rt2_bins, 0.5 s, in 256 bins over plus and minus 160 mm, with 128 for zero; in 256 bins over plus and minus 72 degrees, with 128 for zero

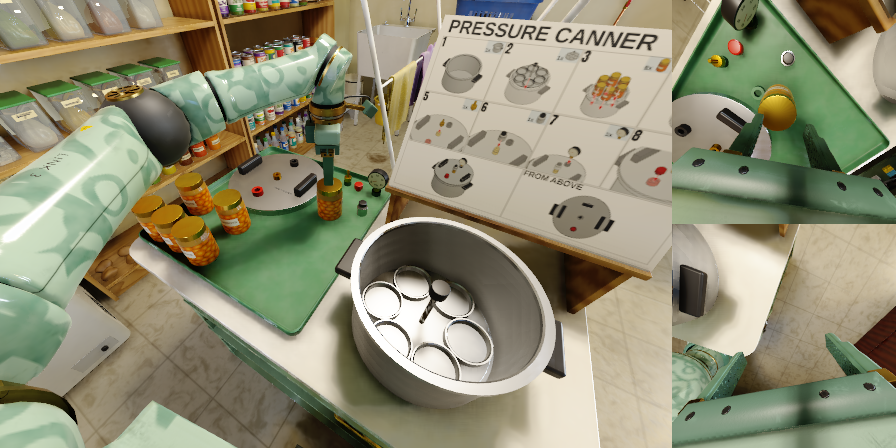R 366 -369 200, 0 1 -100, 42 -91 -1, 110. L 637 214 144, -2 -1 -100, -94 -34 2, 56. Base. Head 21 46. Camera 186 28 473, 65 24 -72, 35 -94 0

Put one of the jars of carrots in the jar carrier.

0 128 128 128 128 128 128 0 135 130 126 128 128 129 124 128 128 128 128 128
